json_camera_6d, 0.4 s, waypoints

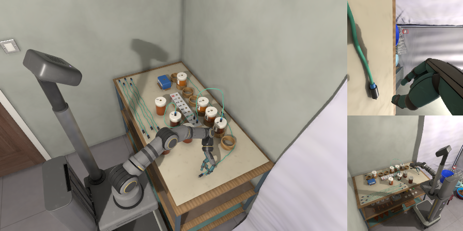R 176 316 1237, -50 84 21, 65 52 -55, 14, tips 12 21 105, 13 58 105, 5 36 62. Base. Camera 1187, 0 -68 -73
{"arm": {"position": [0.176, 0.316, 1.237], "rotation": [0.578, 0.136, 0.805, 0.649, 0.521, -0.554], "gripper": 0.014, "thumb": [0.012, 0.021, 0.105], "index": [0.013, 0.058, 0.105], "middle": [0.005, 0.036, 0.062]}, "base": [0.000, 0.000, 0.000]}

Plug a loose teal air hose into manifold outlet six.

{"arm": {"position": [0.169, 0.326, 1.259], "rotation": [0.604, 0.195, 0.773, 0.586, 0.549, -0.597], "gripper": 0.014, "thumb": [0.012, 0.020, 0.105], "index": [0.012, 0.058, 0.105], "middle": [0.005, 0.036, 0.062]}, "base": [0.000, 0.000, 0.000]}
